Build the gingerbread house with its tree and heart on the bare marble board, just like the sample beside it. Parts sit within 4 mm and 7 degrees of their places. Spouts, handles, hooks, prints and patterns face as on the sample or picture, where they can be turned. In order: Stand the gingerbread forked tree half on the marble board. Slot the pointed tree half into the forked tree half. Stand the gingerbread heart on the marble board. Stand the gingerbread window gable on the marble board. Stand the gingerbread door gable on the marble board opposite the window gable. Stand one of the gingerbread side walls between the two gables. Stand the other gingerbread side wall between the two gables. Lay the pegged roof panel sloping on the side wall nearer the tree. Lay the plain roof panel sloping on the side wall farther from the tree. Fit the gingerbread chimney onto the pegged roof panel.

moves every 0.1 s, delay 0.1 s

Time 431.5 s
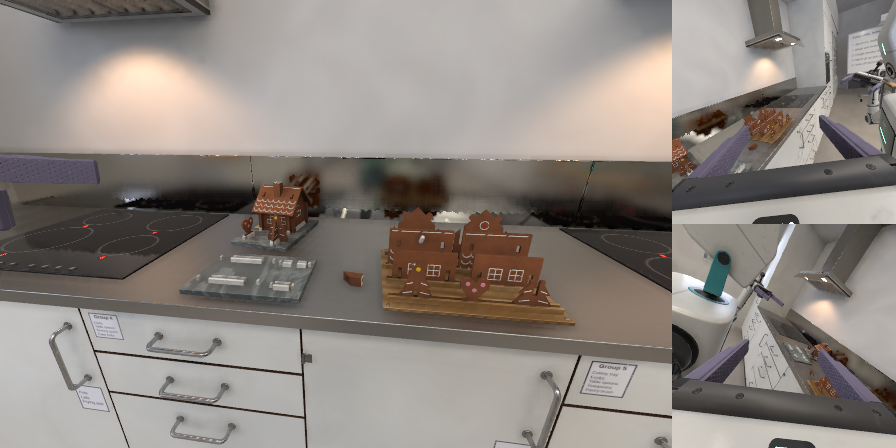C519 R560520258416507553548465581128e619591216 L441512307593511536536502407128e375579268 E511519

hold
R500498500 L500498500
R500493500e500493500 L500493500e500493500
R500487500e499487500 L500487500e501487500
R500482500e499482500 L500482500e501482500
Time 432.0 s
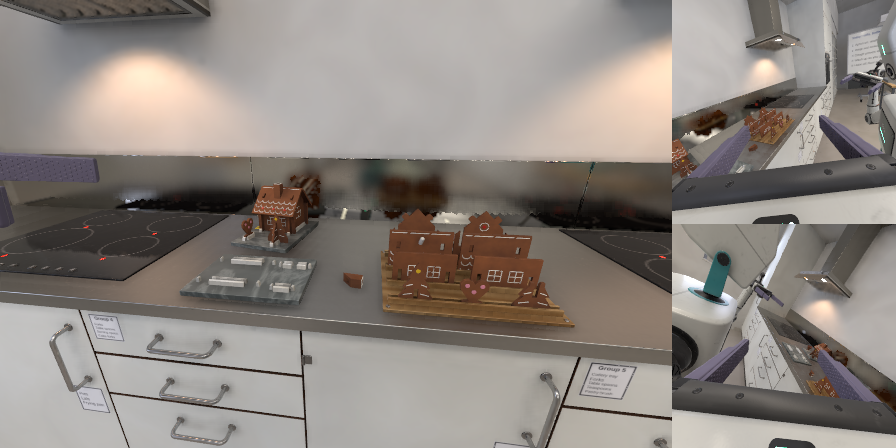C519 R560520258416507553548465581128e619591216 L441511307593510536536502407128e374579268 E511519

R500477500e502477500 L500477500e499477500
R500474500e504474499 L500474500e497473500
R500477500e502477500 L500477500e498476500
R500479500e500480500 L500480500e500480500
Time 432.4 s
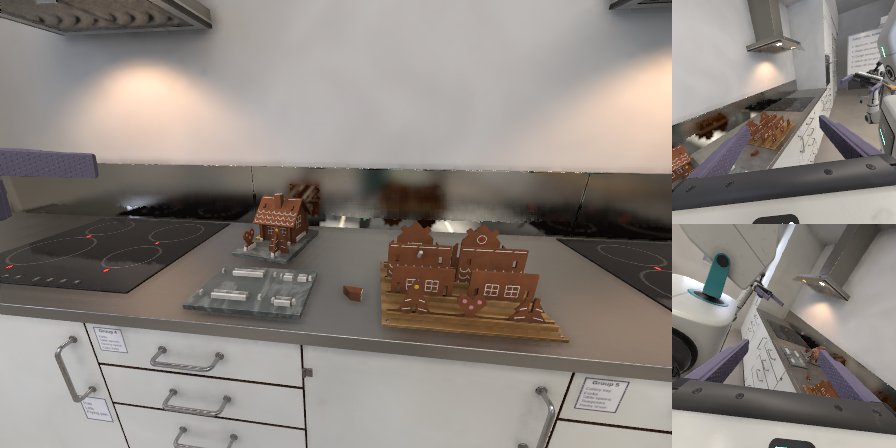C519 R561519258416507553548465581128e620590216 L441510307593511536536502407128e374578268 E511519

R500480500e499480500 L500480500e501481500
R500480500e499480500 L500480500e501480500
R500479500e500479500 L500478500e500479500
R500479500e500479500 L500479500e500479500
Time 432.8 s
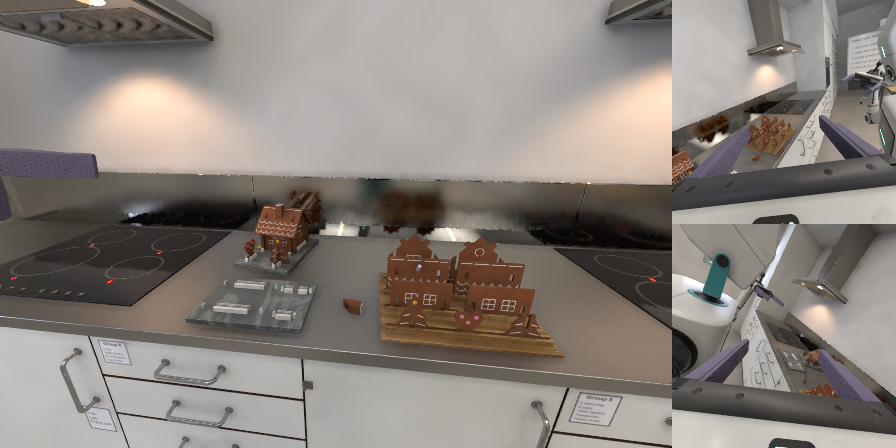C519 R561519258416507553548465581128e620590216 L441510307593511536536502407128e374578268 E511519

R500480500e499480501 L500480500e500480500
R500480500e499481501 L500481500e501481500
R500480500e500480500 L500480500e500480500
R500481500e500481500 L500480500e500480500
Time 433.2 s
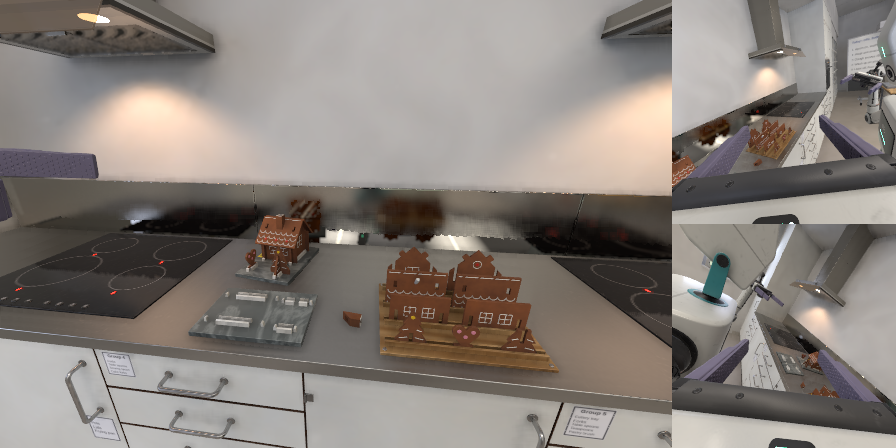C519 R561519258416507553548465581128e620590216 L441510307593511536536502407128e374578268 E511519

R500481500e499482500 L500481500e501481500
R500484500e496485501 L500485500e503485500
R500491500e496491501 L500491500e503491500
hold
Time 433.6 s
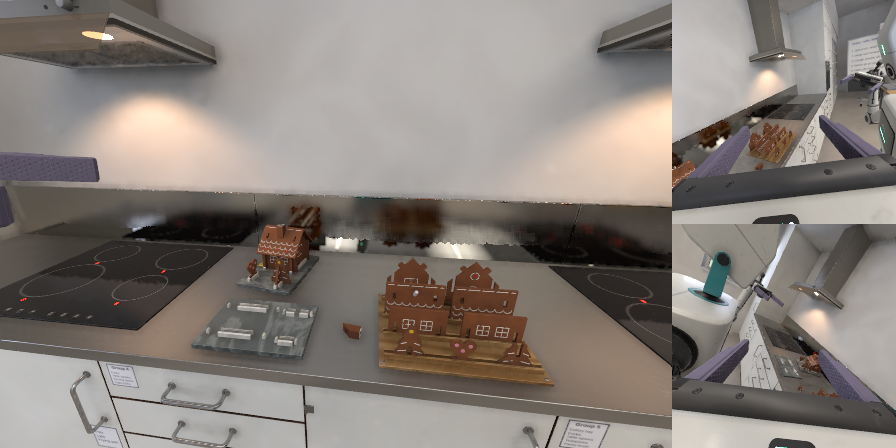C519 R560520258416507553548465581128e619591216 L441511307593511536536502407128e374579268 E511519

hold
hold
hold
hold
B502500498
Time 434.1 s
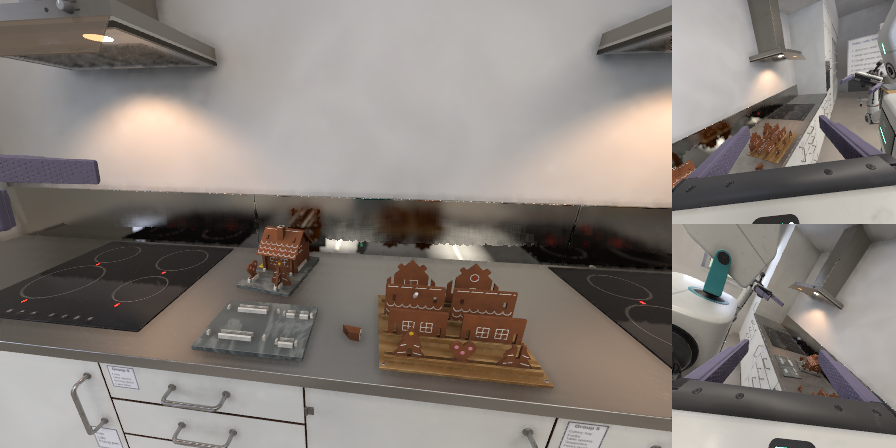C519 R561521258416507553548465581128e619591216 L441512307593511536536502407128e375579268 E511519

B512500488
B525499475
B533499468
L502501504 B528499472
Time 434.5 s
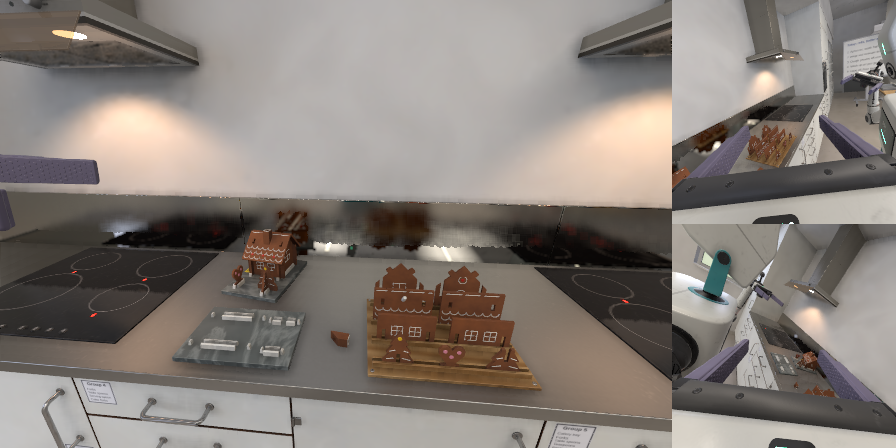C519 R561520258416507553548465580128e619591216 L441512307593510536536502407128e374579265 E511519

B515500485
L498498495 B509500493
B516500491
B531500483
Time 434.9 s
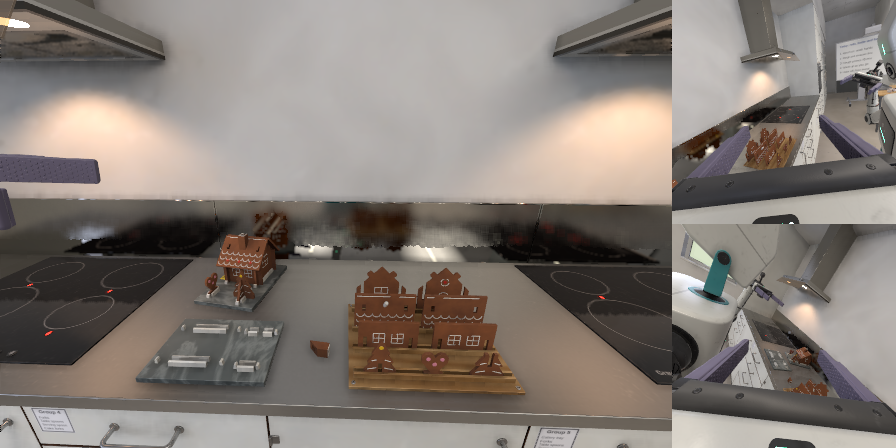C519 R561520258416507553548465580128e619591217 L441511307593510536536502407128e375579268 E511519

B545499476
L502501504 B554498471
B558498468
B559499467
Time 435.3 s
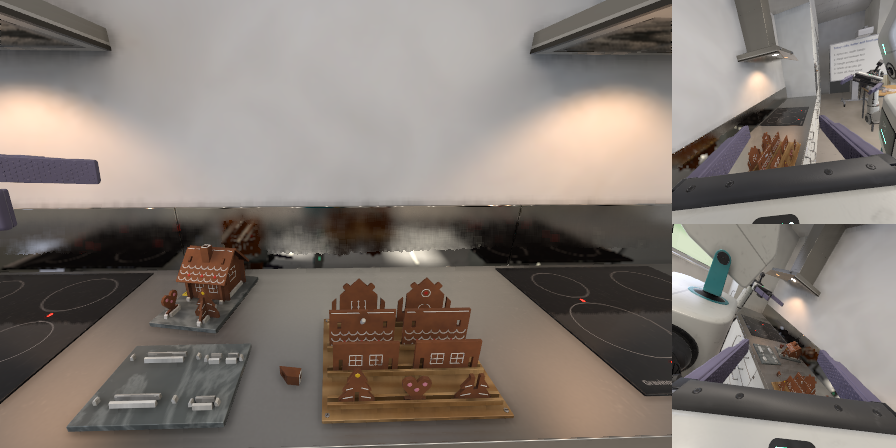C519 R561520258416507553548465580128e618591215 L441512307593510536536502407128e373579264 E511519

B556499469
B550499473
R500499498 B540499478
B528499484
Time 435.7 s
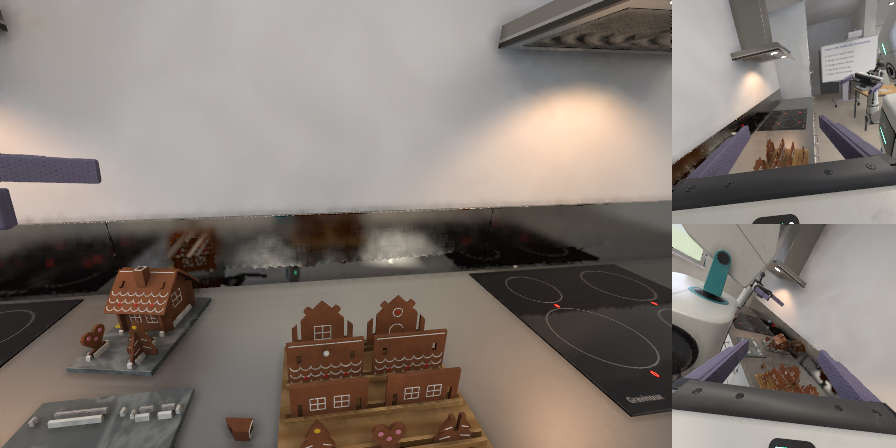C519 R561521258416507553548465581128e618591214 L441512307593511535535501407128e374578264 E511519

L499499497 B514499492
hold
hold
hold
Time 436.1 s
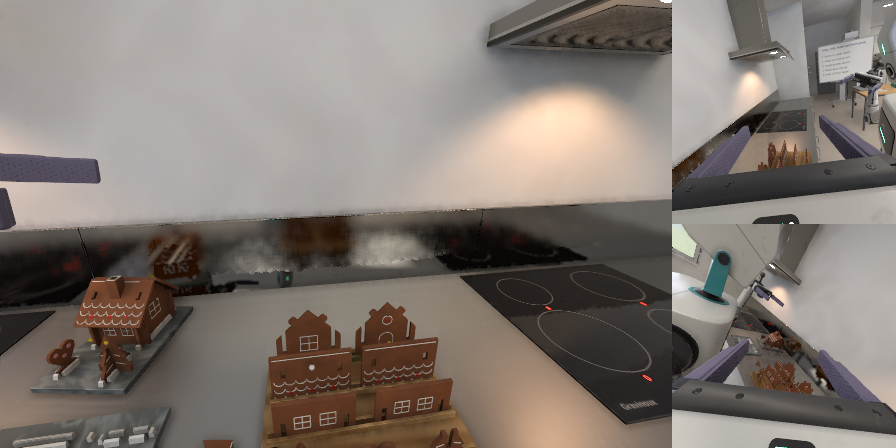C519 R560520258416507553548465581128e619591216 L441511307593511535535502407128e375578269 E511519

hold
hold
hold
hold
E506510
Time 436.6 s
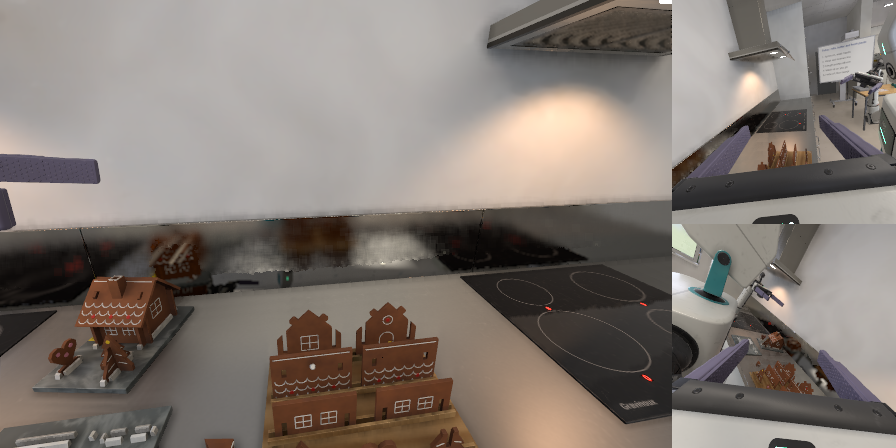C519 R560520258416507553548465581128e619591216 L441511307593511536536502407128e375579268 E511519

E520535
E536566
E547586
E547585
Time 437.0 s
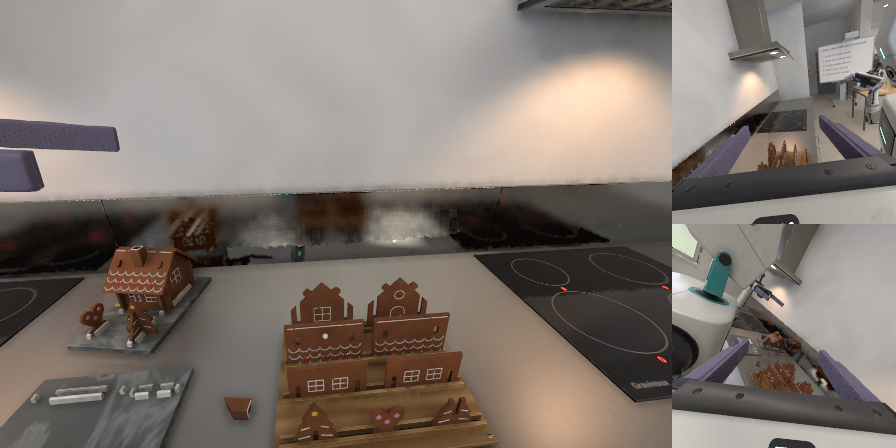C526 R562518254419507559553465577128e618588208 L446509311595511529529502404128e378576277 E515526

E535562
hold
hold
hold
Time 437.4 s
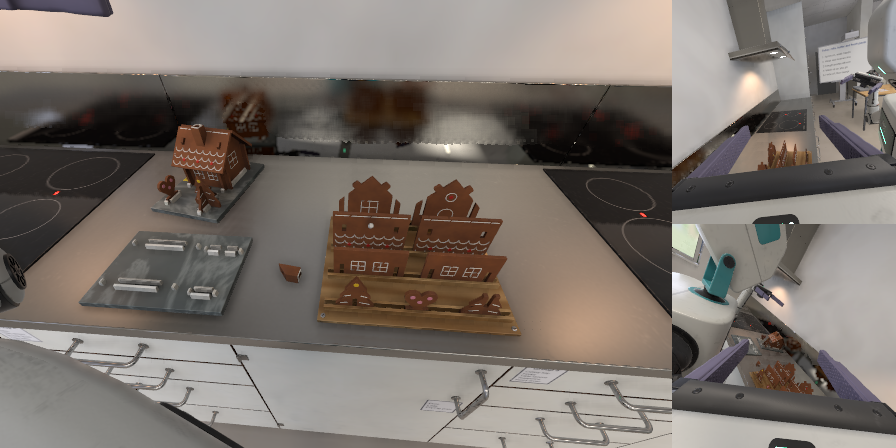C544 R566511245430507571566465567128e613581190 L461502321599511513513502401128e388569298 E525544

hold
hold
hold
L508507501500500502460
L516515502500501505460
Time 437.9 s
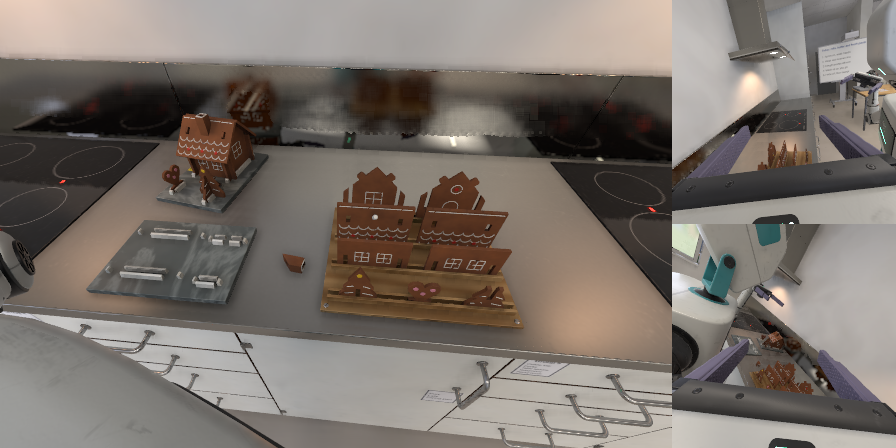C545 R566511244431507572566465566128e613581190 L462502321599511512512502401128e388569300 E525544

L523521503500502507460
L527524504500502508500
L533529505500501509460
L538535504500502511460
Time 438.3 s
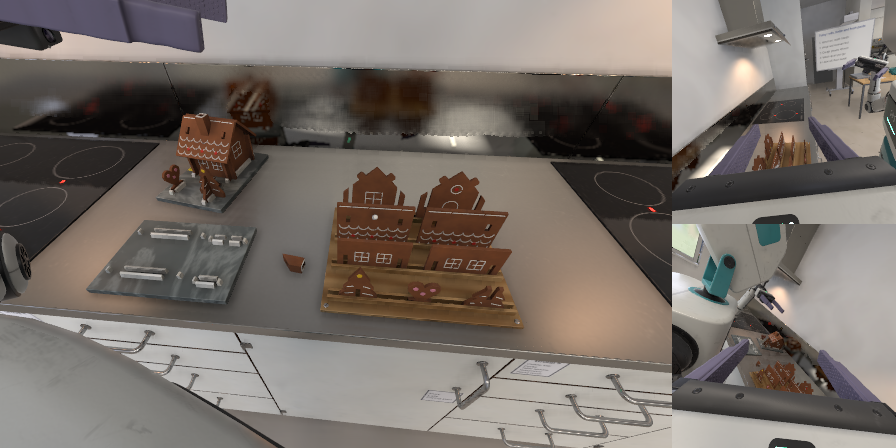C545 R566511244431507572566465566128e613581190 L473512323597522510509503400079e388569299 E525544

L540537504500502512460
L540537504500502512466
L540537502500502512500e502480512
L540536502500502512500e513485520
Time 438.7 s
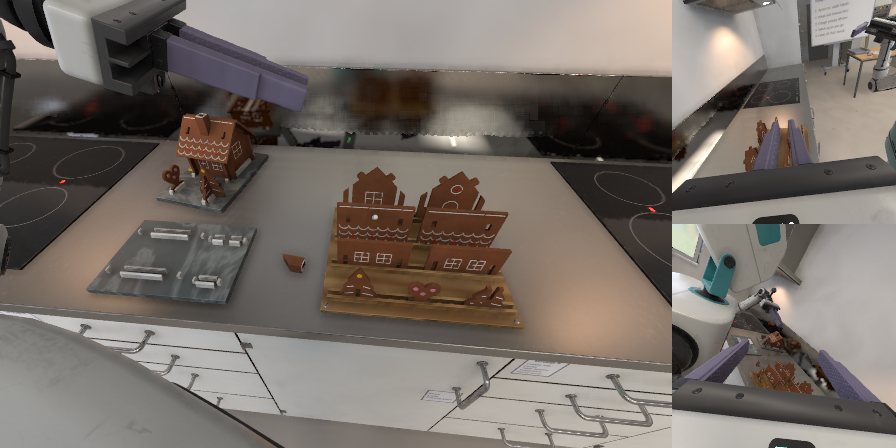C545 R566511244431507572566465566128e613581190 L491529325592539506505504400017e386562301 E525544

L540536501499502512500e525493526
L540536500500502512500e535500529
L540537499500502512500e541504528
L540537498500502512500
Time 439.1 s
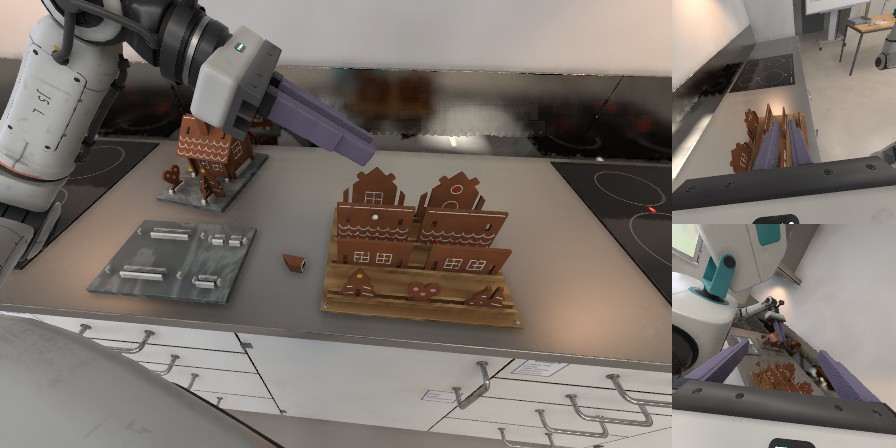C545 R566511244431507572566465566128e613581190 L508545325583556503501504400017e396559311 E525544

L539536496500502512500
L539536494500502512500
L539536492500501512500
L538536490500501512500
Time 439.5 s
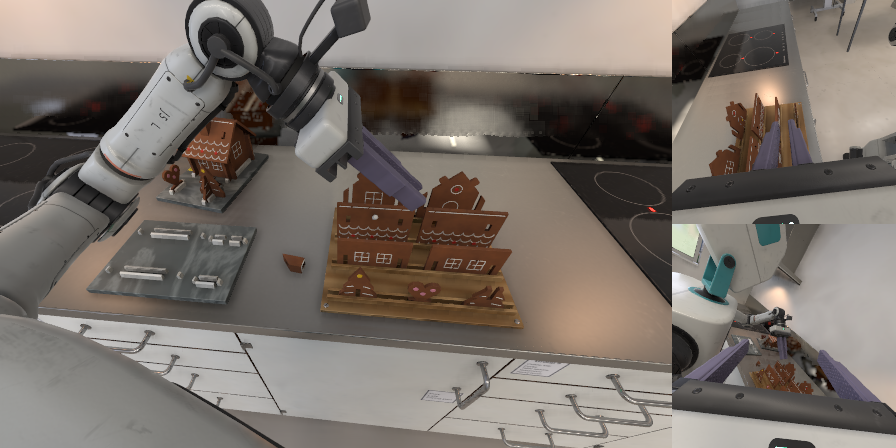C545 R566511244431507572566465566128e613581190 L525562323571570500497503400017e415560321 E525544

L538536488500502512500
L538535486499502512500
L537535486499502512500
L536535486500502511500
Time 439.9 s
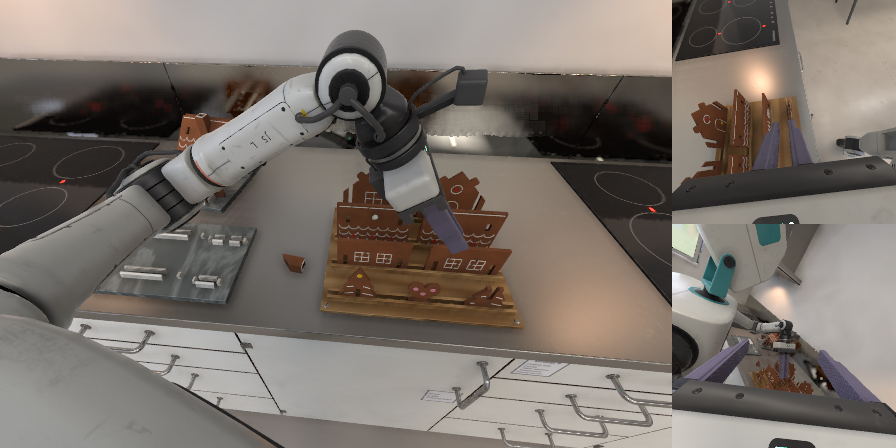C545 R566511244431507572566465566128e613581190 L542578318557582497494501400017e437561325 E525544

L533533487500502510500
L528529490500501508500
L519522494500500504500
L510515497500500501500
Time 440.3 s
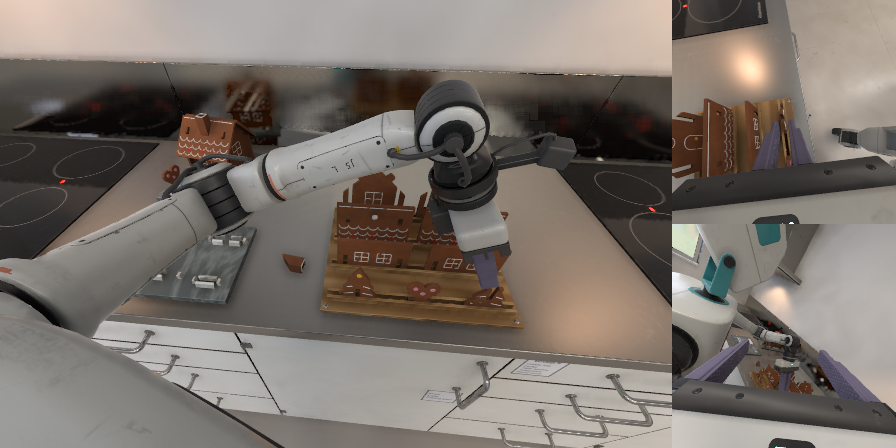C545 R566511244431507572566465566128e613581190 L555591313544590496491500400017e456561324 E525544

L504508499
L502503500
L501501500
hold
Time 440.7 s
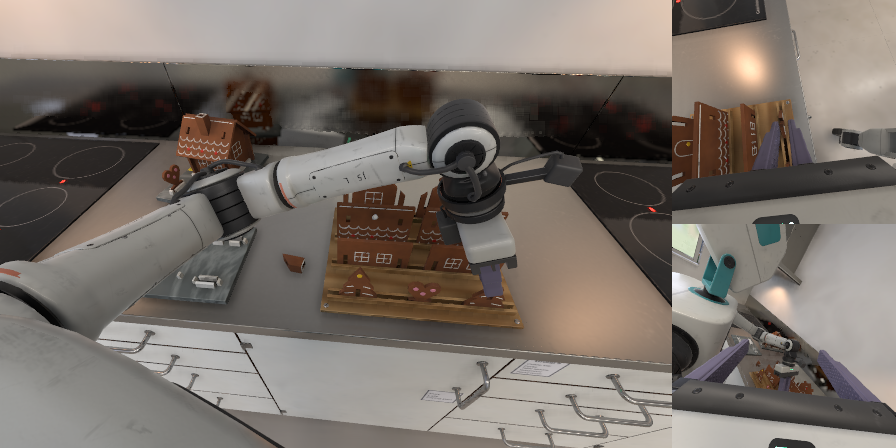C545 R566511244431507572566465566128e613581190 L557595313544590496491500400017e458562323 E525544

L500500500
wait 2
L500502503
L500506505501500501500
L504513504
L509519501
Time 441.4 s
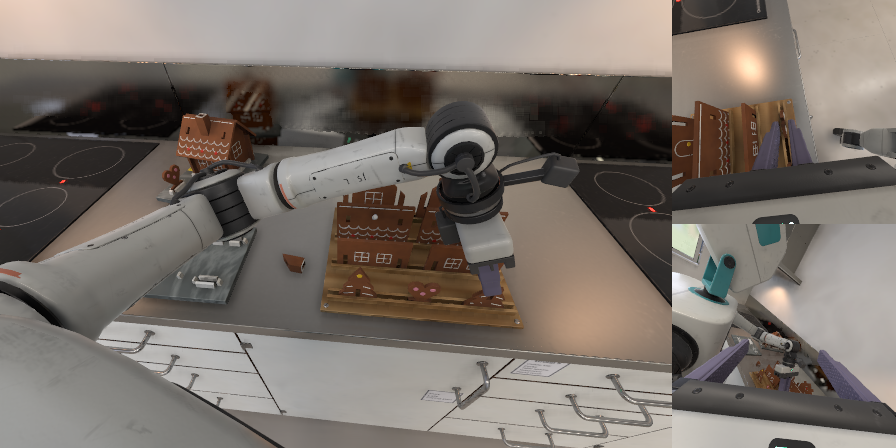C545 R566511244431507572566465566128e613581190 L557596314543590496491500400017e458562323 E525544

L510519499
L507514499
L504508499
L502505500
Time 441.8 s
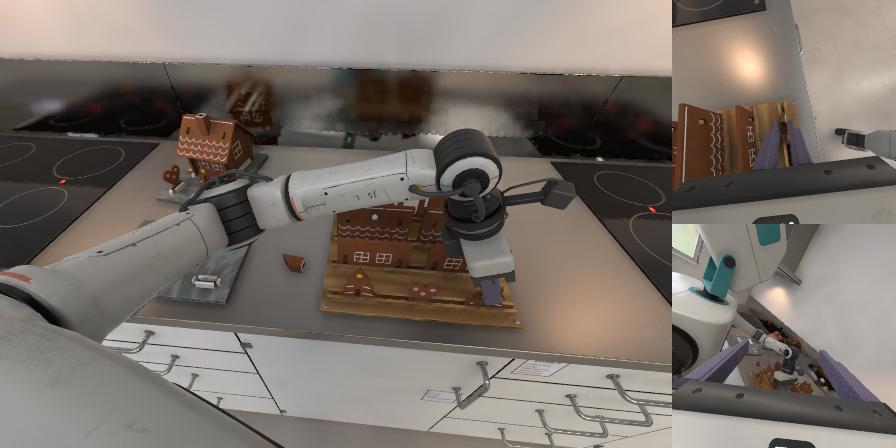C545 R566511244431507572566465566128e613581190 L561603314543590497491500400017e460565321 E525544

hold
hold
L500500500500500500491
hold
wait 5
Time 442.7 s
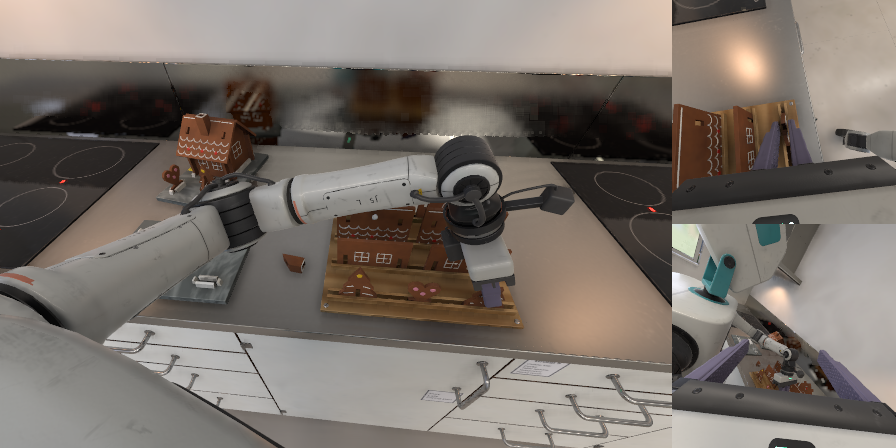C545 R566511244431507572566465566128e613581190 L561605314543590497491500400017e461566321 E525544

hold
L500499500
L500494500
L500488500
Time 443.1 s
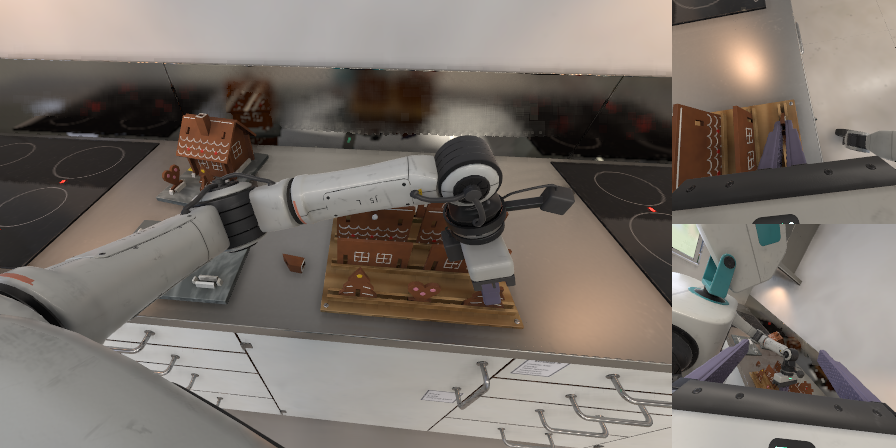C545 R566511244431507572566465566128e613581190 L561605314543590496491500400007e461566321 E525544

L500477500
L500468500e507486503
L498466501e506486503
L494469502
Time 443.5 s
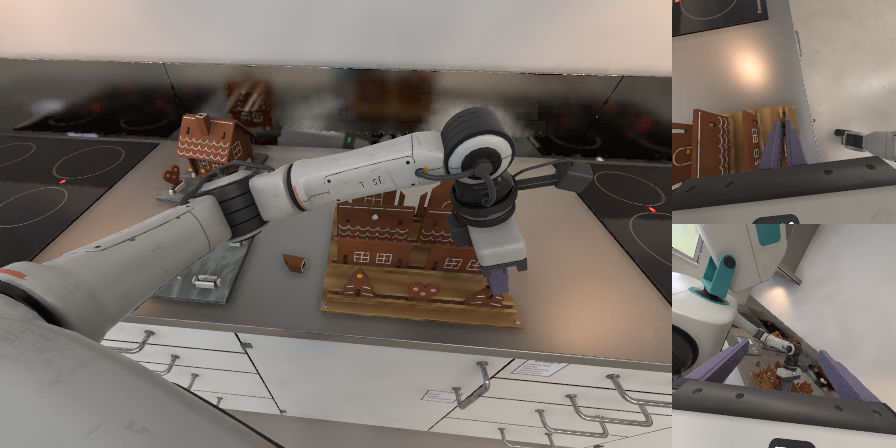C545 R566511244431507572566465566128e613581190 L561595314543590497491501400005e462561322 E525544

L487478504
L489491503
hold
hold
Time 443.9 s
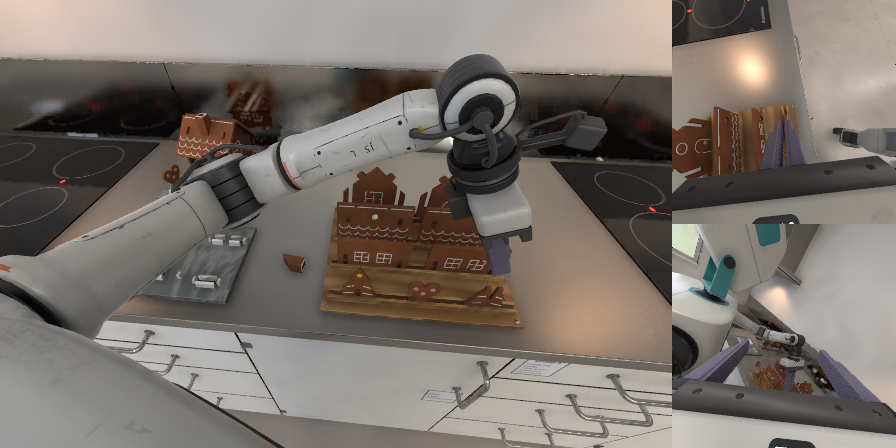C545 R566511244431507572566465567128e613581190 L557585315543590497491501400005e461557324 E525544

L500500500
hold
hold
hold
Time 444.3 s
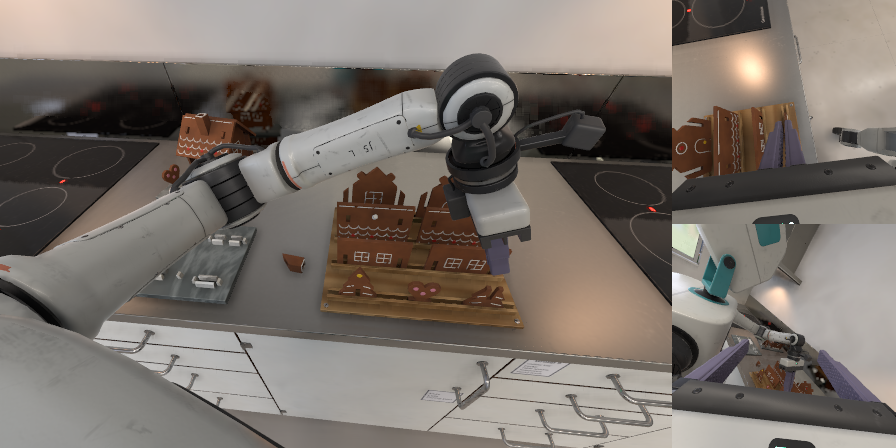C545 R566511244431507572566465566128e613581190 L557586315543590497491500400005e461557324 E525544

L500504500500500500512
L500509499
L499515498
L498518498
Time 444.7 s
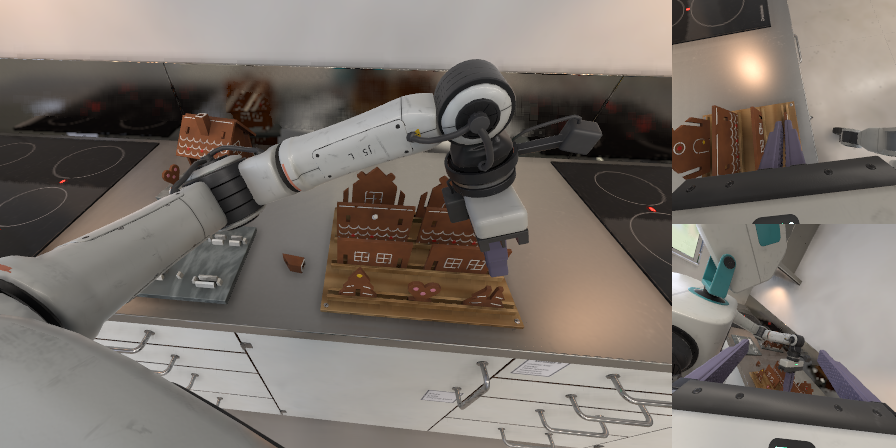C545 R566511244431507572566465566128e613581190 L557587315543590497491500400005e460558323 E525544

L499514499
L499509499
L499506499
L500503500
